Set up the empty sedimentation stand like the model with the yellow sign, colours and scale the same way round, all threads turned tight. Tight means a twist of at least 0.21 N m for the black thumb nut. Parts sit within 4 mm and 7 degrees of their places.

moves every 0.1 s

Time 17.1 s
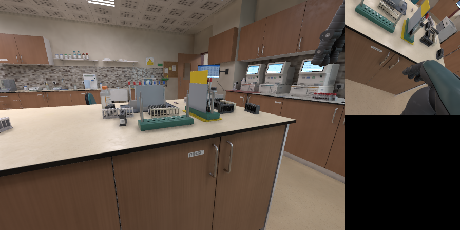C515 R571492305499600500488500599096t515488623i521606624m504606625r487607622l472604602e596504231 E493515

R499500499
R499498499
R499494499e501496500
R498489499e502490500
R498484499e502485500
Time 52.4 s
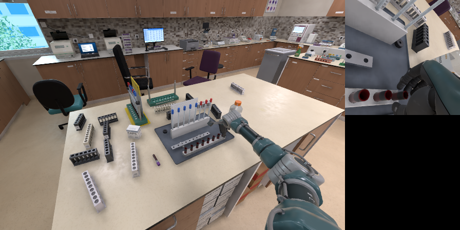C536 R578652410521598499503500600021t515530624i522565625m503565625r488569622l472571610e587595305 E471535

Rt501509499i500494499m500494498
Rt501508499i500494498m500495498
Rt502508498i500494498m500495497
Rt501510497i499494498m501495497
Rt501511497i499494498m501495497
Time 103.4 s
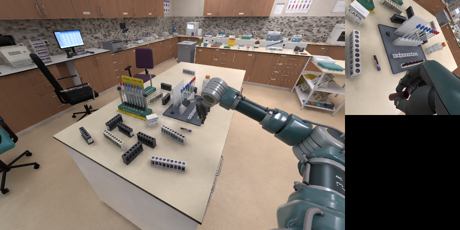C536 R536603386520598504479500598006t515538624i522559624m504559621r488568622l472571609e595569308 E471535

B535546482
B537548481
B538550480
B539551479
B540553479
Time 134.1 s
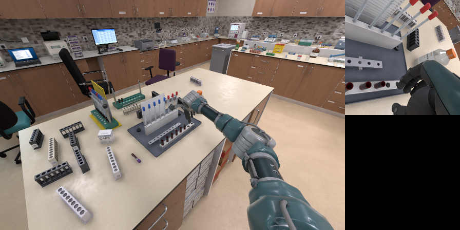C536 R523634422520598502483501599026t515527624i521568625m504568625r488568622l472570609e561585325 E471535

R488531516502491499500
R492523509501494500500
R497512503501497500500
hold
hold
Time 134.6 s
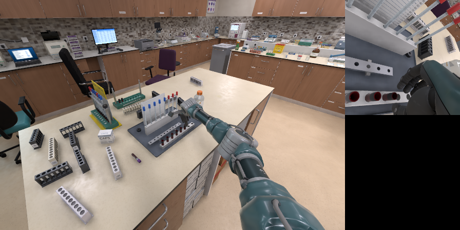C536 R520644428520598505474500596026t515527624i521568625m504568625r488568622l472570609e553588327 E471535

hold
R498507498
R497515498500499500500
R497517498
R499514498
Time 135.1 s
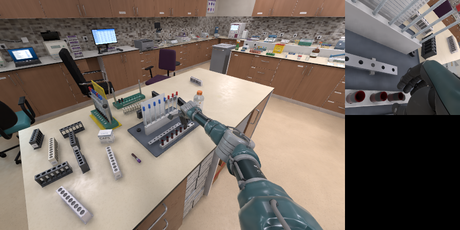C536 R519649428520598505473500596026t515527624i521568625m504568625r488568622l472570609e550590327 E471535

R500508498
hold
hold
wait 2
Rt501506500i500497500m499497500
Rt501509499i501494499m499494498
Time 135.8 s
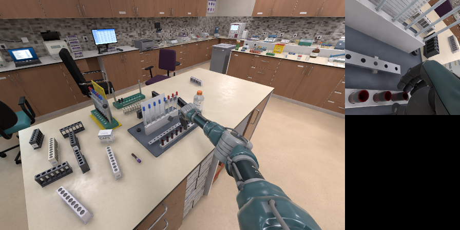C536 R519651428520598505473500596025t515527624i521567625m504567625r488568622l472570609e549590326 E471535

Rt501509499
Rt501509499i500494499m500494498
Rt501509498i500494498m501495497
Rt501509498i499494498m501495497
Rt501511497i500494498m501495497
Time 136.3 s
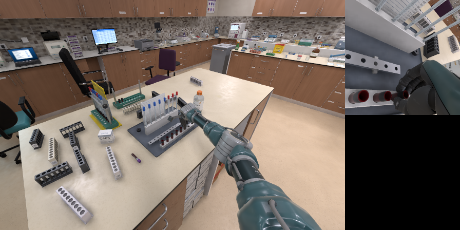C536 R519651428520598505473500596007t516537624i522560624m504560622r488568622l472570609e549590326 E471535

Rm500495497
Rt500511497i499494498
Rt499511496
Ri499495498
Rt499512496
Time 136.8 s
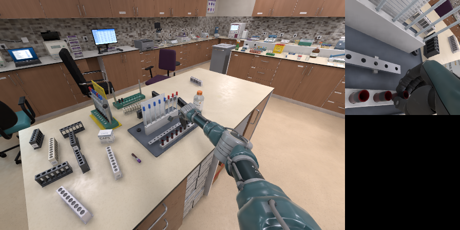C536 R519651428520598505473500596006t516538624i521559623m504560621r488568622l472570609e549590327 E471535

R500496497
R500485495
R500472492
R499460486
R498455480e527485497
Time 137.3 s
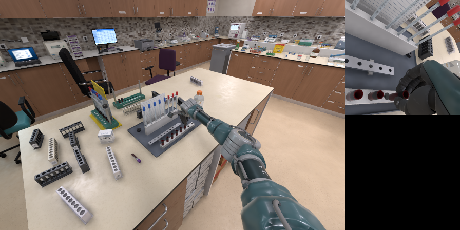C536 R519641425520598506473500596006t515539624i522559623m504560621r488568622l472570609e556588326 E471535

R498454476
R498454475500500500500
R497454476
R497454476
R497454476
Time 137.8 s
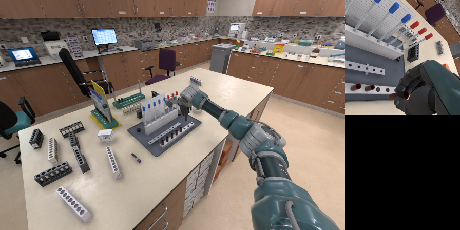C536 R518617414520598506473499596006t515539624i522559623m504560621r488568622l472570609e569580324 E471535

R498454476
R498454475
R498454475
R498455476
R497457476e503484501
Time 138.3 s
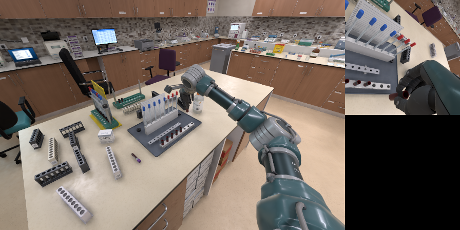C536 R517594402520598506473499596006t515539624i522559623m504560621r488568622l472570609e574573323 E471535

R497463480
R498472485
R499485491
hold
hold
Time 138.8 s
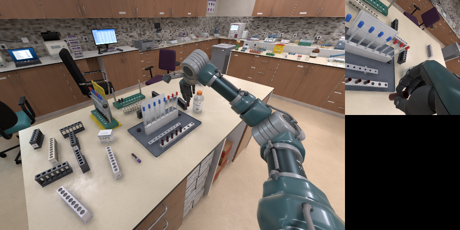C536 R517582396520598506473500596006t515539624i522559623m504560621r488568622l472570609e574569323 E471535

hold
hold
B499505499
B498512496
B496522493
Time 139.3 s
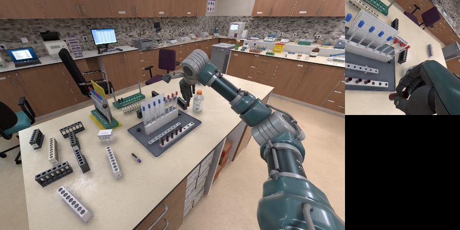C536 R517583395520598505473500596006t515539624i522559623m504560621r488568622l472570609e573569322 E471535

B494531491
B493540489
B492546487
B491553485
B490558483
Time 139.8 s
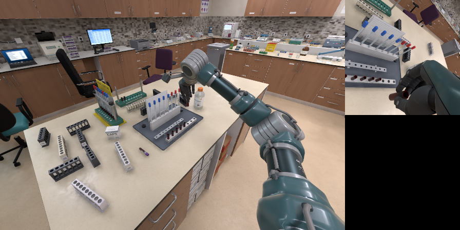C536 R516582395520598506473500596006t515539624i522559623m504560621r488568622l472570609e574569323 E471535

B489563481
B488566480
B488568480
B488569480
B488570480
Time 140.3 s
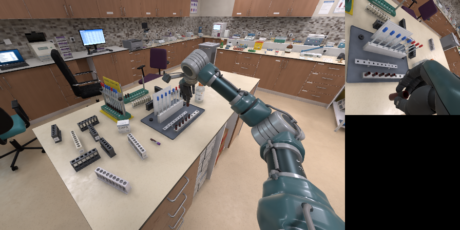C536 R517582396520598506473500596006t515539624i522559623m504560621r488568622l472570609e574569324 E471535

B488569480
B489566481
B490562482
B490557483
B491551484
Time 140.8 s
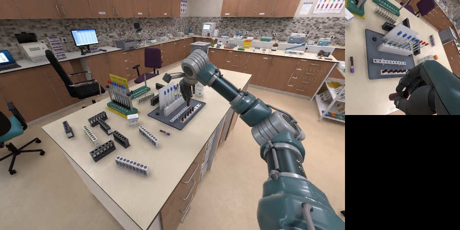C536 R517582396520598506473500596006t515539624i522559623m504560621r488568622l472570609e575569324 E471535

B492545486
B493538489
B495529492
B496520494
B498512496
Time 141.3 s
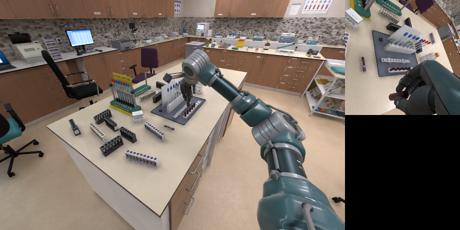C536 R518582396520598506473500596006t515539624i522559623m504560621r488568622l472570609e576569324 E471535

hold
B503503499
B507506498
B512511495
B517516494
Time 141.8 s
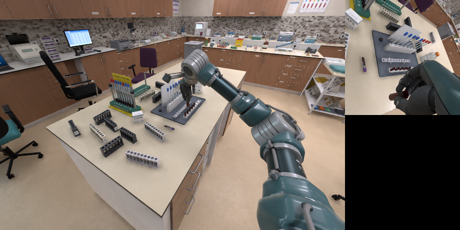C536 R516582396520598506473500596006t515539624i522559623m504560621r488568622l472570609e573569323 E471535

B521520492
B524523491
B528526489
B532530488
B536533486
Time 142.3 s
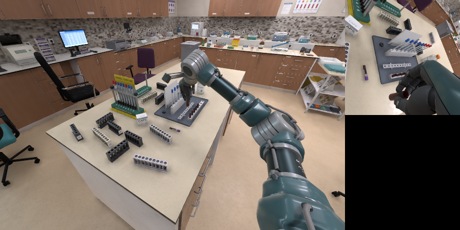C536 R517582396520598506473500596006t515539624i522559623m504560621r488568622l472570609e573569324 E471535

B539536485
B542538484
B544541483
B547543482
B549545481
